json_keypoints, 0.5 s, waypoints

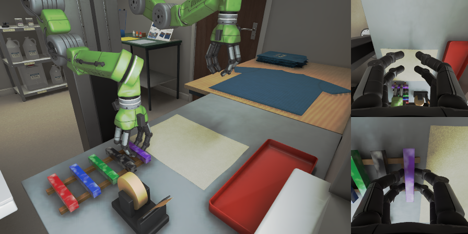R 402 -171 30, 0 0 -100, -1 100 0, 14, tips 18 -15 146, 18 15 146, -18 15 146, -18 -15 146. L 471 170 224, 0 0 -100, 100 0 0, 23, tips 18 20 147, 18 -19 146, -18 -19 146, -18 19 146. Base. Camera 849 -459 425, -60 64 -48, 72 69 1
{"right": {"points": [402.2, -170.4, 149.5, 402.5, -187.7, 29.6, 402.1, -153.8, 29.5], "thumb": [18.4, -14.6, 145.9], "index": [18.4, 15.3, 146.0], "middle": [-18.4, 15.0, 145.9], "ring": [-18.4, -14.9, 145.8]}, "left": {"points": [471.1, 170.4, 344.5, 492.4, 170.2, 224.4, 449.1, 170.4, 224.5], "thumb": [18.4, 20.0, 146.9], "index": [18.4, -19.2, 146.2], "middle": [-18.4, -19.2, 146.2], "ring": [-18.4, 19.3, 146.4]}, "base": [0.0, 0.0, 0.000]}

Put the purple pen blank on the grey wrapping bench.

{"right": {"points": [403.2, -168.5, 168.6, 403.5, -178.9, 48.6, 403.0, -158.9, 48.6], "thumb": [18.4, 5.1, 136.6], "index": [18.4, -13.5, 130.7], "middle": [-18.4, -13.7, 131.1], "ring": [-18.4, 12.7, 131.8]}, "left": {"points": [471.2, 170.4, 344.4, 492.7, 170.3, 224.3, 449.0, 170.5, 224.5], "thumb": [18.4, 20.1, 146.9], "index": [18.4, -19.6, 146.3], "middle": [-18.4, -19.6, 146.3], "ring": [-18.4, 20.3, 146.3]}, "base": [-0.1, 0.0, 0.000]}
